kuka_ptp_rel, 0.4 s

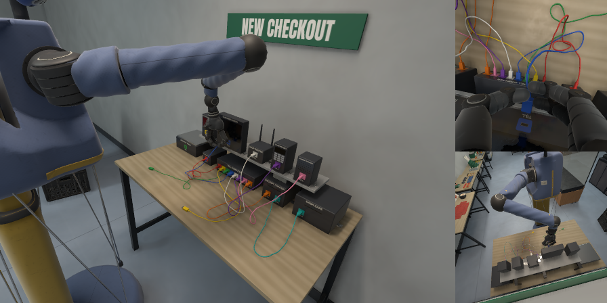R joints 103 34 -119 108 -72 -4 70, 752 -216 206, 10 -14 -99, -3 99 -14, 0, tips 0 -14 159, 15 4 160, -15 14 161. Torso joints 833. Base. Camera -145 -1050 787, 68 58 -45, 67 -74 6

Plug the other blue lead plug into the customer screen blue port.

PTP_REL {A1 -0.12, A2 -0.23, A3 0.07, A4 -0.78, A5 -0.15, A6 0.05, A7 0.13}
GRIP(0.0)
SET_thumb({thumb_x 0.0, thumb_y -1.1, thumb_z 1.9})
SET_index({index_x 0.0, index_y 1.0, index_z 0.8})
SET_middle({middle_x 0.0, middle_y 1.0, middle_z 0.4})
SET_base({forward -0.1, left -0.1, turn_left -0.05})
